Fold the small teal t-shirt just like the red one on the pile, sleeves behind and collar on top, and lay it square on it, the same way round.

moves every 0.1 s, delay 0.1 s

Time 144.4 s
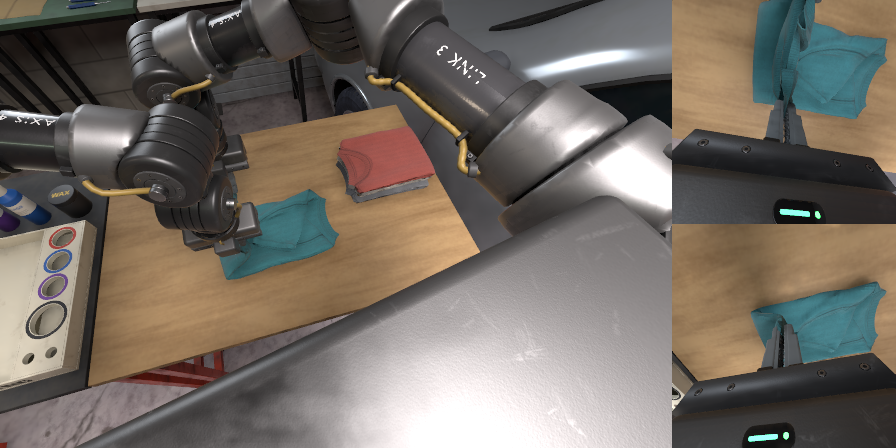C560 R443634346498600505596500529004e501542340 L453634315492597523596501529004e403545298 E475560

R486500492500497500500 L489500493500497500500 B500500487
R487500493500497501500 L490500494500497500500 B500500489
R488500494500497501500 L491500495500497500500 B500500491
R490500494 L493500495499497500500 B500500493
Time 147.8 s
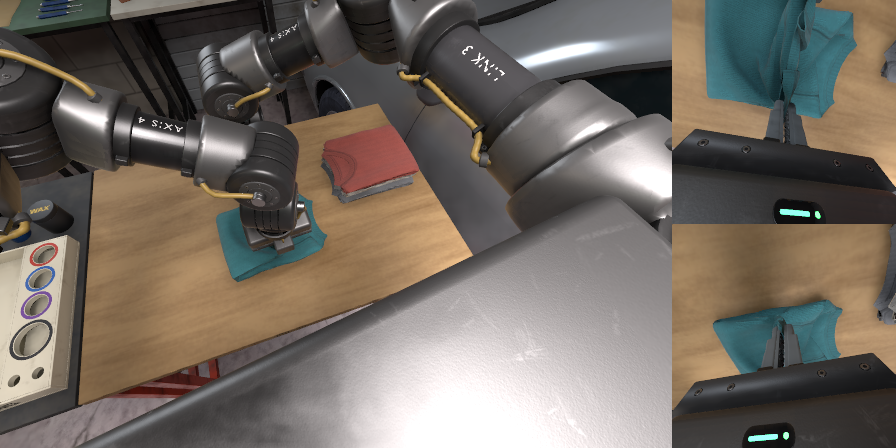C560 R463647352498600504593500537004e518549352 L475647322491597522593500537004e431549305 E475560

R516514507 L516514506
R512510505 L512510504
R506506502 L507506502
R502502500
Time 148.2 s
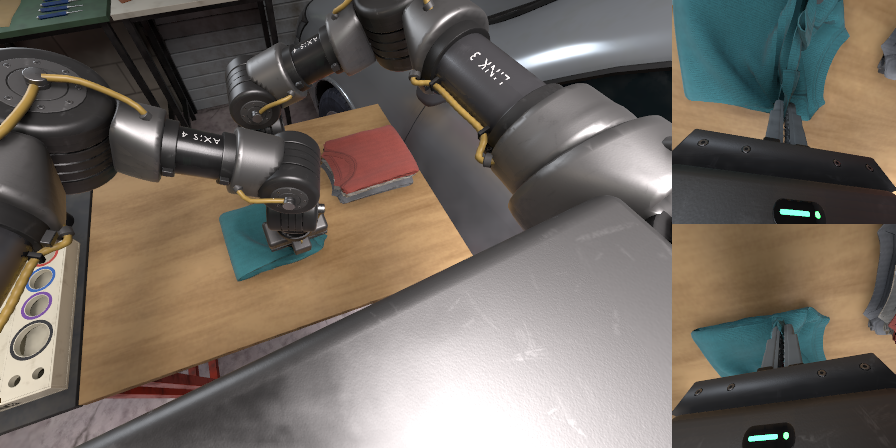C560 R468652354498600504593500537004e522551353 L480652324491597522593501537004e435553305 E475560

hold
hold
hold
hold
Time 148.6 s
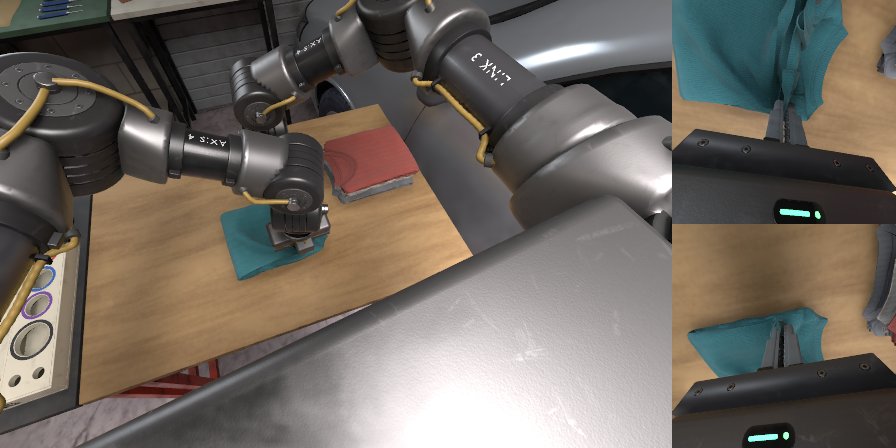C560 R469652355498600505593500537004e523551353 L481652325491597522593500537004e436553305 E475560

R501501500 L500501500
R502502501 L501503500
R503504502500499500500 L502506501500499500500
R504505503 L503507501
R504505503 L503506501
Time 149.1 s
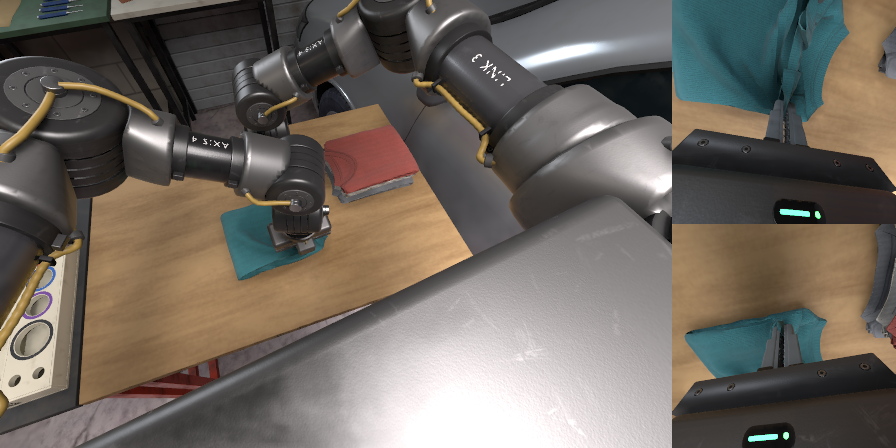C560 R470654355498600504593500537004e523552354 L482654325491597522593500538004e437555305 E475560

R504504502501500501510 L502504501501500500510
R502502501501500501508 L501502501501500499508
hold
L500500500500500500500
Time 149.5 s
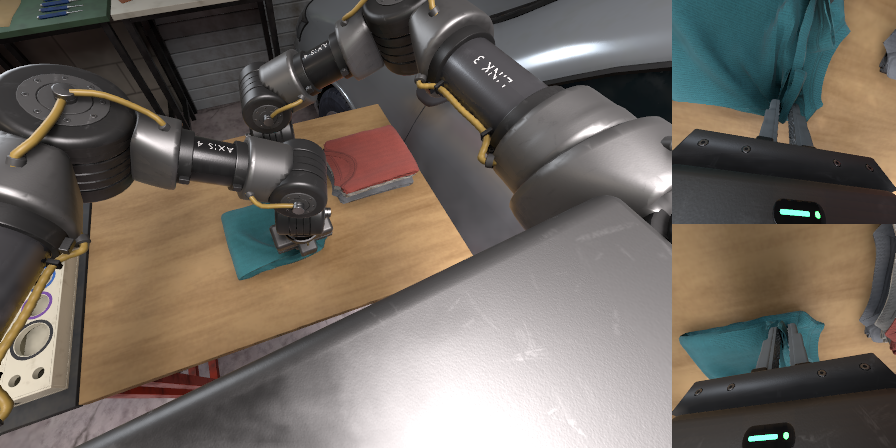C560 R471655356497600505593500538012e524553354 L482655325491597523593499538014e437556305 E475560

hold
hold
hold
hold
hold
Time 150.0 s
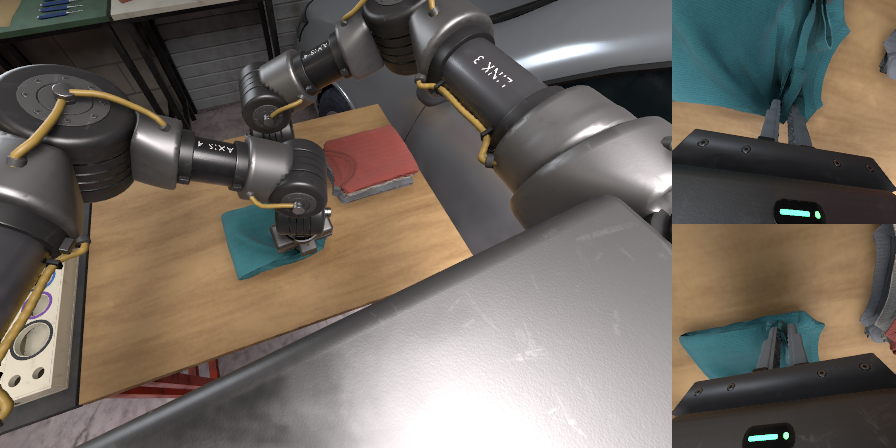C560 R471655356497600505593500538012e525553354 L482656325491597523593500538012e437556305 E475560

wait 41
R500500500500500500510 L500500499500500500510
hold
hold
L500500500
R500500500500500500508 L500500500500500500508
hold
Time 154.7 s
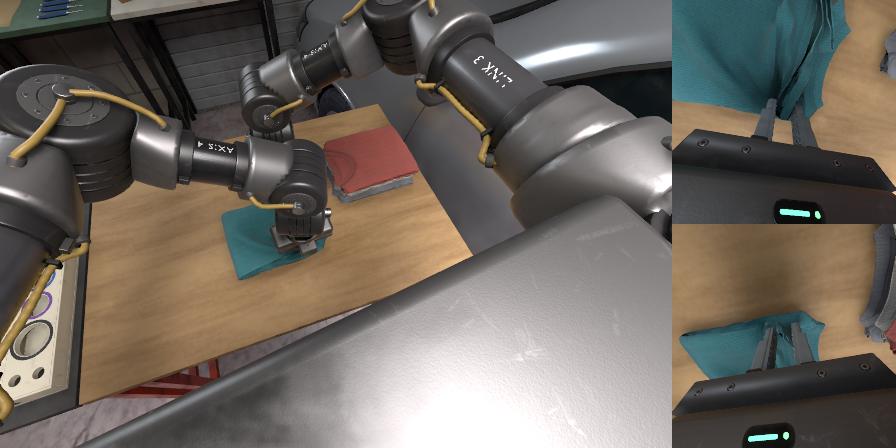C560 R471655356497600505593500538022e525553354 L482656325491597523593500538022e437556305 E475560

hold
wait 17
R504500501501500498500 L504500501500500498500
R508501502501500495500 L509501503501500496500
R514501504502500493500 L514502505502501494500e494511499
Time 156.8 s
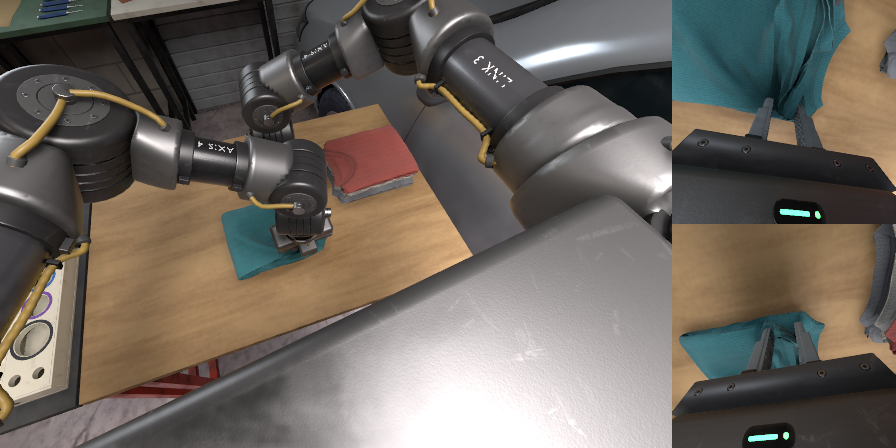C560 R471655356498600506593500538030e524553354 L483656325492597523593499538030e437556305 E475560

R518502506503500491500 L518502506503501492500e492518498
R521502507504500491500 L521502507504500492500e494518498
R521502507503500492500 L523502507504500492500e498511499
R521501507503500493500 L523501507503500492500
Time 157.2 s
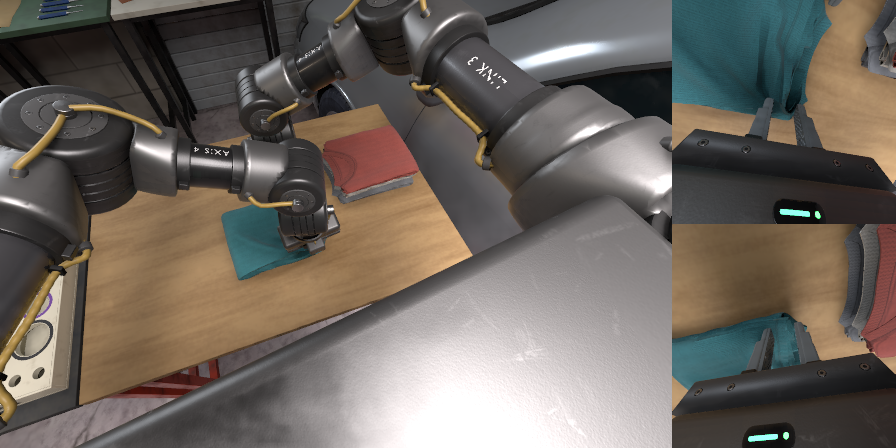C560 R478656358509599509592488537030e522552353 L489656328501597526592489537030e435561304 E475560

R521500507503500493500 L521500507503500492500
R516497505502500494500 L514498505502500494500
R510494503501500496500 L506494503502500496500
R506487502 L502487501501500497500
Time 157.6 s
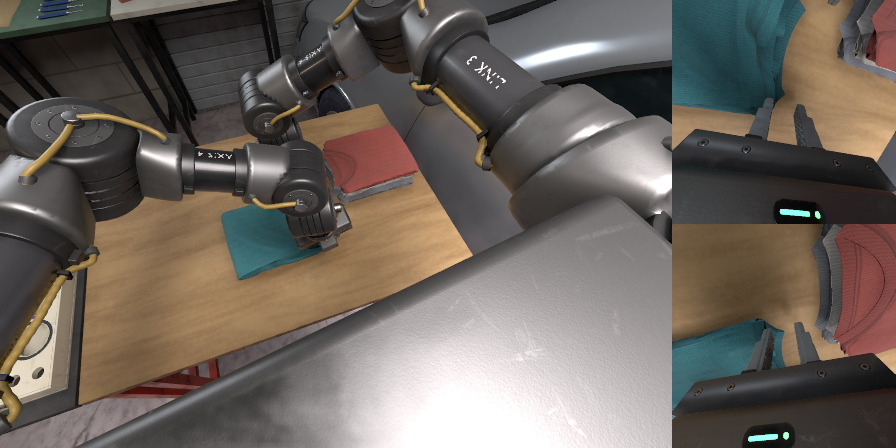C560 R486655361518598513591479537030e522552353 L497656330510595530591479536030e435564304 E475560

R505481502 L501482501501500497500
R505477502 L501479500
R505479502 L500480500
R505481502499500502500 L499482500499500500500
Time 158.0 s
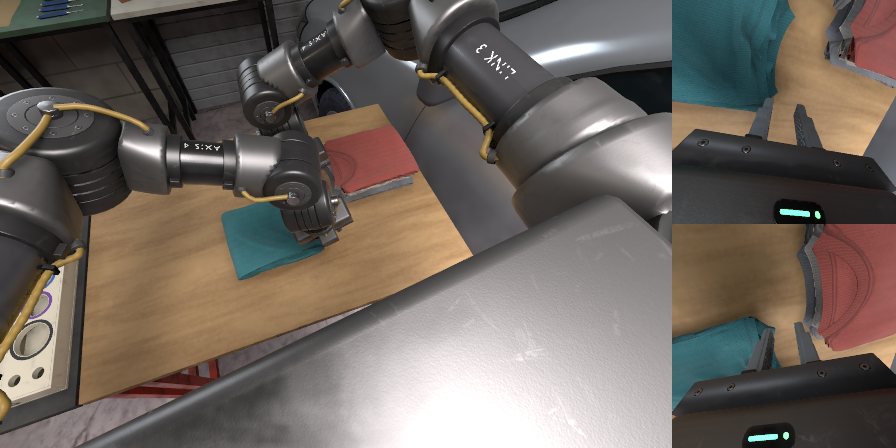C560 R488648362519597513590477537030e525545354 L498649331514594531590475536030e432559304 E475560

R505483502499500503500 L496485500498500501500
R505484503498500504500 L493487500497501502500
R506485503498501504500 L490487500497501503500
R507486504498501504500 L486488499
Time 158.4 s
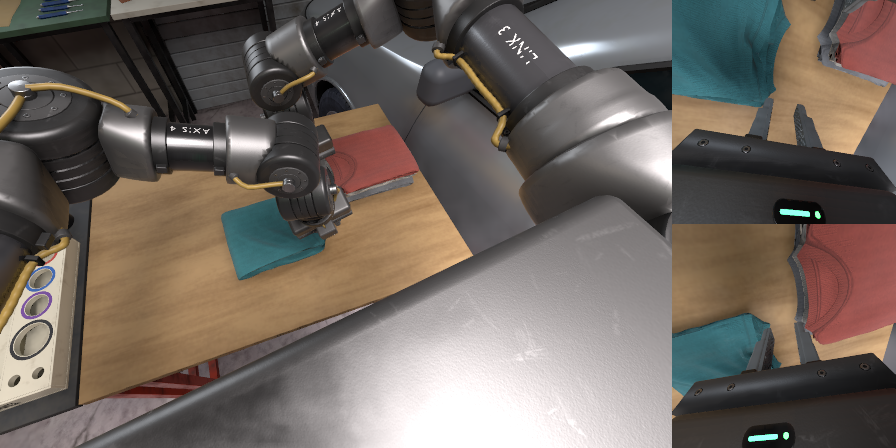C560 R490642362516598512591481537030e530542355 L496644331513595529590477536030e431555305 E475560

R506486503499500504500 L484488499497500502500
R507486503498500505500 L481489499497500502500
R507486504498500505500e522489503 L480489499497500503500
R508488504498500504500e520489502 L478490499497500503500
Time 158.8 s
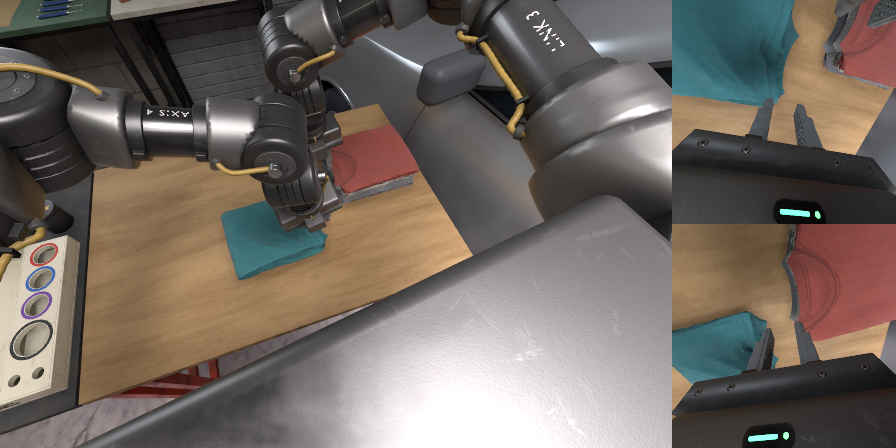C560 R493636364509599509592488537030e541537357 L489639330510596525591481537030e426550304 E475560

R508489504499500504500 L478491498497501502500
R507491503499500503500 L479493499497501502500e486487497
R505493503499500502500 L484495499e492487498
L491498499e497491499
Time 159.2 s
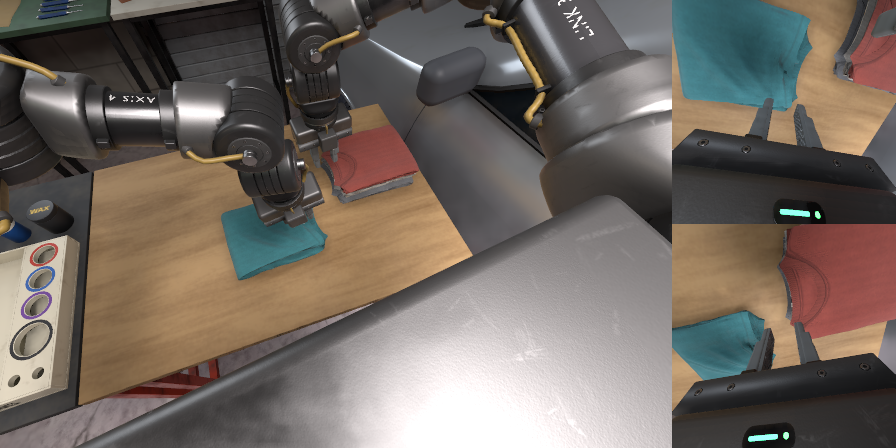C560 R495632366504600508593493537030e546534358 L482636330507597522592485536030e422546303 E475560

hold
L500500500
hold
hold
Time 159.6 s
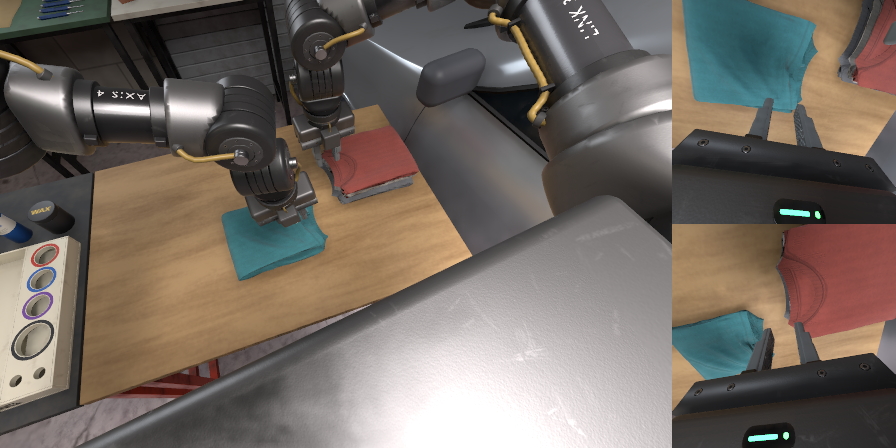C560 R496632366504600507593494537030e547534358 L480636330507598521592486536030e421545303 E475560

R505500499500500502530 L491499500499500501536
R511500497 L481499501497500502500
R518501494501500504500 L470499504495500503500
R520501490502500505500 L466499506494500504500
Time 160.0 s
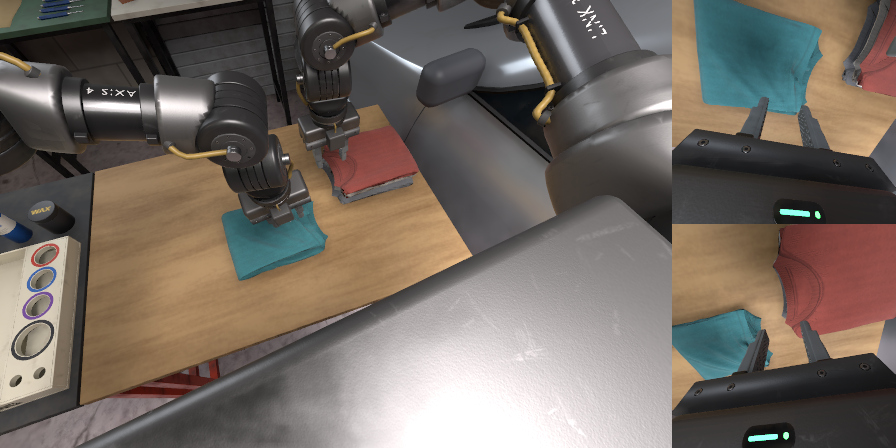C560 R500632365501600507593496537059e553534359 L473636331504598518592489537057e417544302 E475560

R519502487502500505500 L468499508494500505500
R516502485502500504500 L475499510494500505500
R513503481502500504500 L482500514495500504500
R510504477503500504500 L487501517495500503500
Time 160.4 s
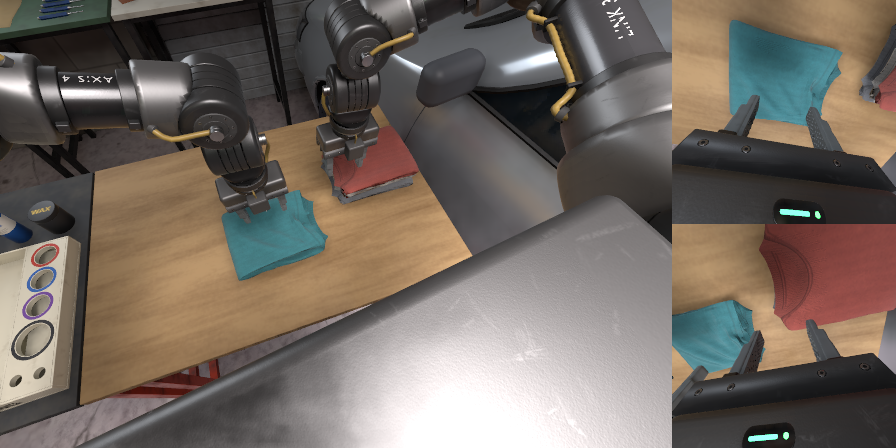C560 R506633360495599510593500537060e561535359 L464635334499599511593497537066e414543301 E475560

R508505472503500504500 L490501520496500502500
R508505467503500503500 L491502522496500502500
R507506463503500503500 L492502525497500502500
R505506461503500503500 L494503527497500502500
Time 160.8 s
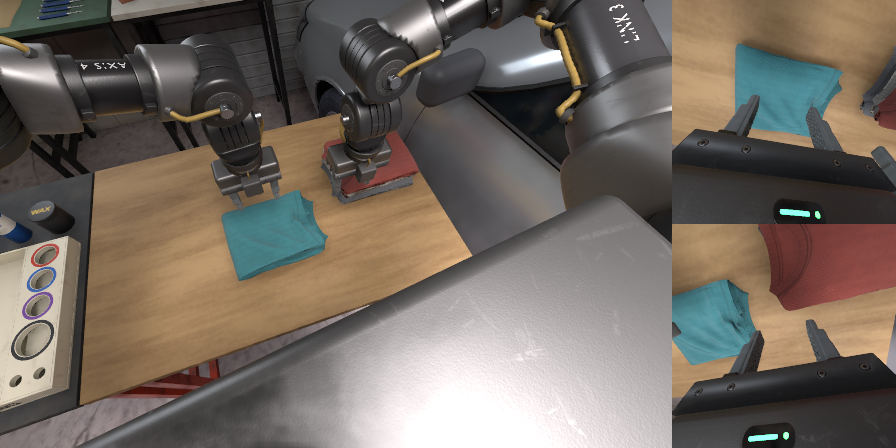C560 R510635347490598515593504537060e565538359 L459636343496600504593502537066e421543303 E475560

R504506466502500503500e485504500 L495503524498500502500
R503505473 L497502518498500501500
R501502485 L498501510
R499499494
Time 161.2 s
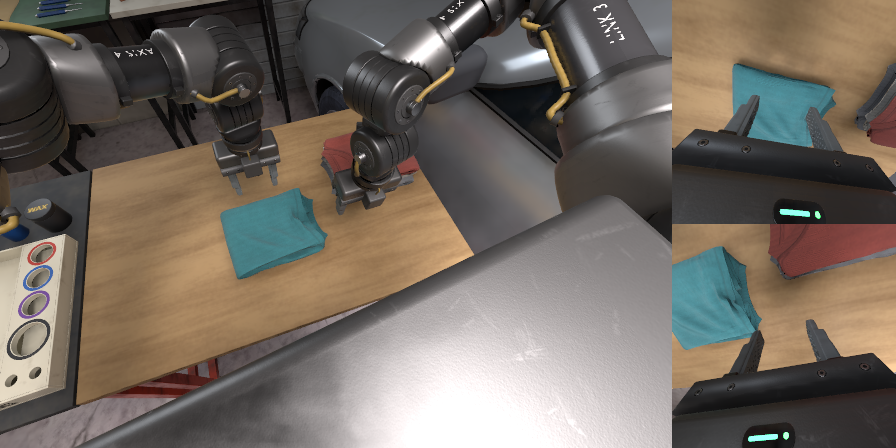C560 R511635336487598517593506537060e559537359 L458635351494600501593505537066e428543304 E475560

hold
hold
hold
hold
R499500499501499500500 L499500499500499501500 B501500498
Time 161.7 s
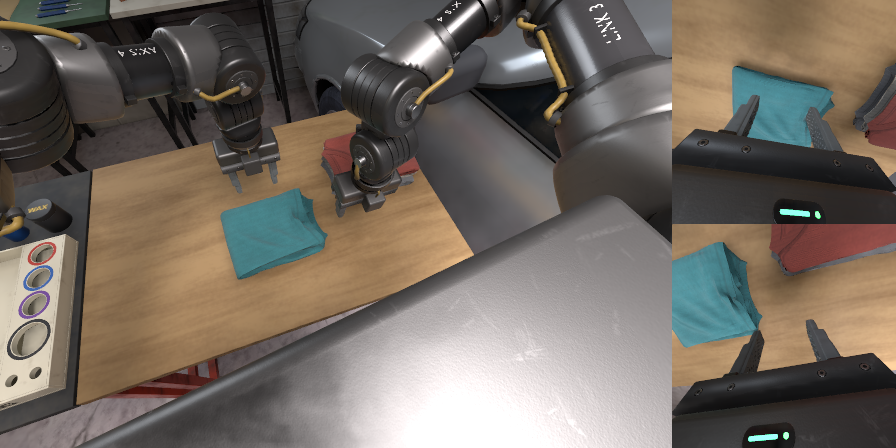C560 R511635336487598517593506537060e559537359 L458635351494600501593505537066e428543304 E475560

R498500498 L498500497 B502500495
R498500497 L498500496500499500500 B503500492
R498500497 L498500495 B503500489
R497500496499499500500 L497500494500499500500 B504500487
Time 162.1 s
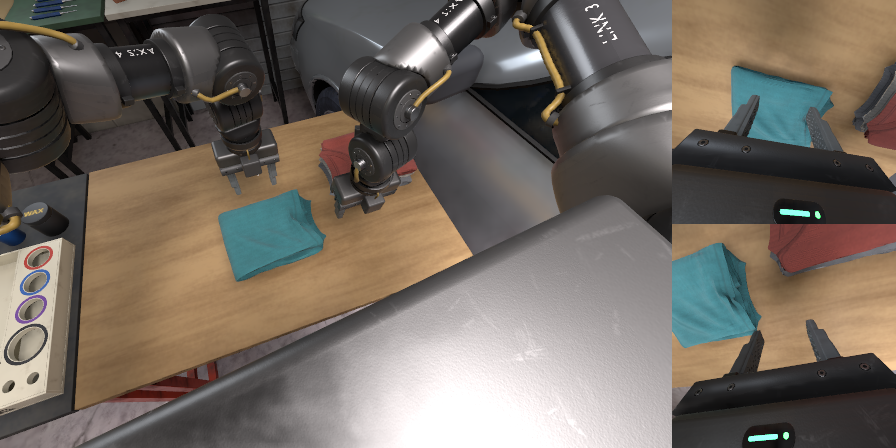C560 R510635335487598518592505538060e557537359 L457635350494600501592505538066e427543304 E475560

R495500495500498500500 L495500492500498500500 B505500485
R494500494500497500500 L492499490500497500500 B506500483
R492500494500497500500 L490500489500497500500 B506500481
R490500493500497500500 L488500487500497500500 B507500480
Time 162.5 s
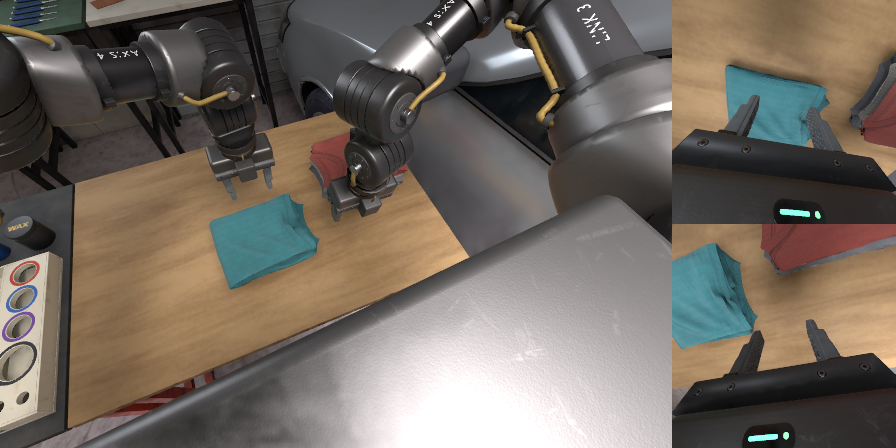C560 R508635333487598517591505540060e554537359 L455635347494600501591505541066e423543302 E475560

R489500493500496500500 L488500486500497500500 B508500478
R488500492500496500500 L487500484500496500500 B508500477
R488500492500496500500 L486500484500496500500e479497494 B508500476
R487500491500496500500 L485500483499495500500e478495493 B509500476
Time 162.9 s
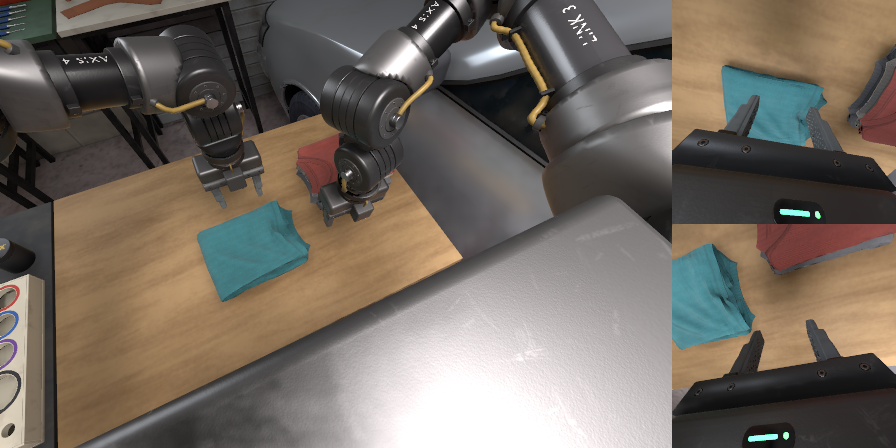C560 R503635330486598516589505545060e548537358 L449635340494600501589505546066e413542301 E475560

R486500491500495500500 L484500482500495500500 B509500475
R485500491500495500500 L484500482500495500500 B509500475
R485500491500495500500 L484500481500496500500 B508500475
R486499490500495500500 L485500481499495500500 B508500476
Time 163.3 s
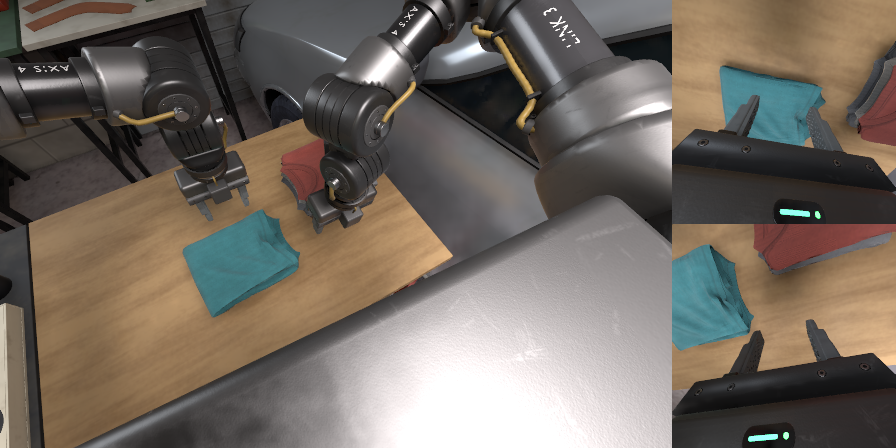C560 R498635326485598515586505551060e541538357 L443635333494600501586505551066e405541298 E475560

R486500490500495500500 L485500481499495500500 B508500477
R486500490500495501500 L485500481500495500500 B508500478
R486500491500495500500 L485500482500496500500 B507500479
R487500492500496500500 L486500483500496500500 B506500481
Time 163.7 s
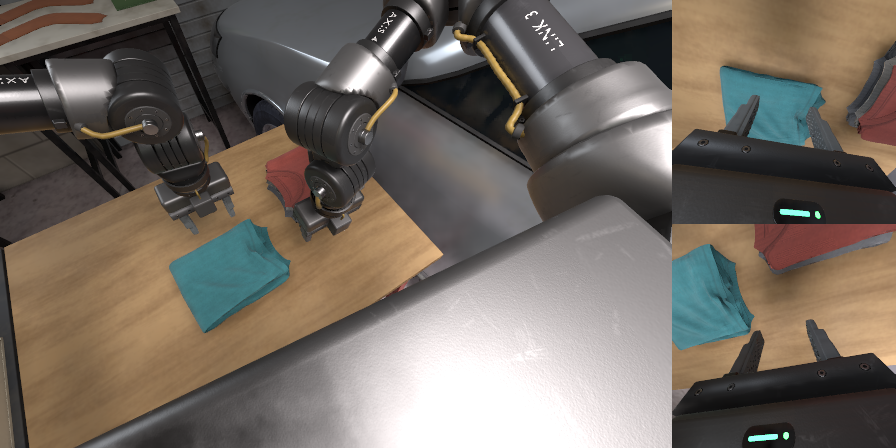C560 R492635323484598514582506557060e534538356 L437635326494600500582505557066e397541294 E475560

R488499492500496500500e486497496 L488499484500496500500 B506500483
R489500492500496500500e487497496 L489499484500496500500 B506500485
R490500493500496500500 L490500486499496500500 B505500487
R491500494500497500500 L490501488499496500500 B504500489
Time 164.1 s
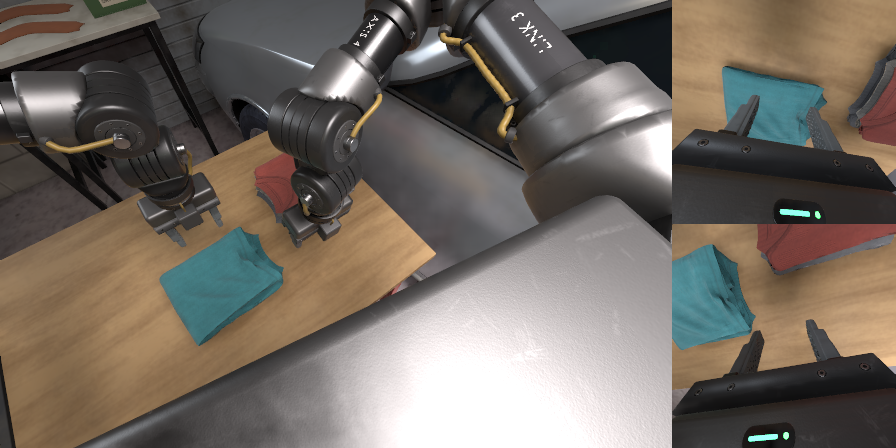C560 R488635320483598513579505561060e528538355 L433635320494600500579505561066e391542291 E475560

R492499495500498500500 L492500490500497500500 B503500492
R493499496500498500500 L494500492500498500500 B502500495
R494500497500498500500 L494500493500498500500
R495500498 L495500495
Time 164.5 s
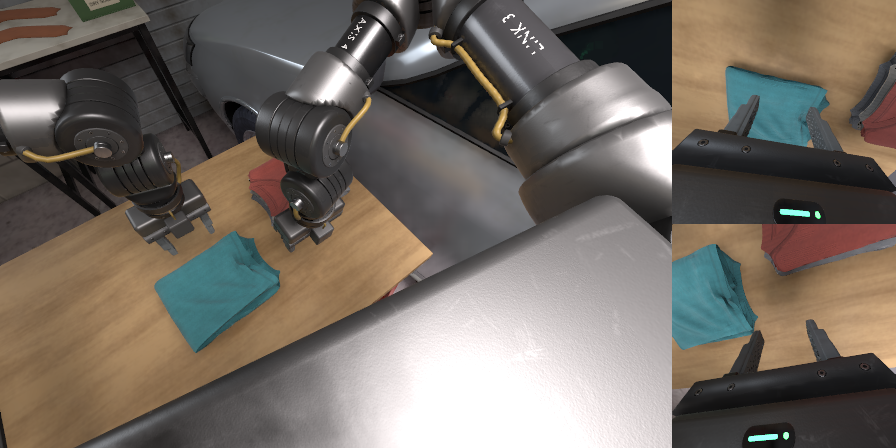C560 R485635318483598513577505563060e526538354 L430635317494600499577505564066e388542289 E475560

R496500499500499500500 L496500496500499500500
hold
R498500500 L498499499
hold
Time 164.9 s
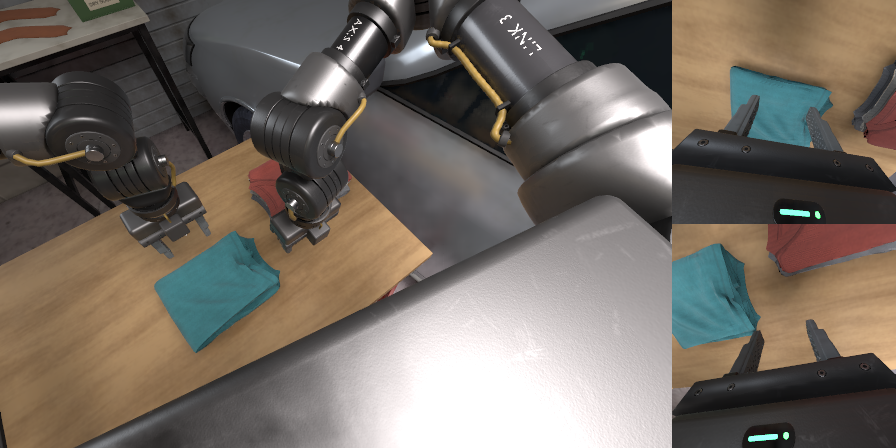C560 R484635318483598513576505564060e525538353 L429635316494600499576505565066e386542288 E475560

hold
hold
R496503496 L504503503
R491507492 L508507506e513499508
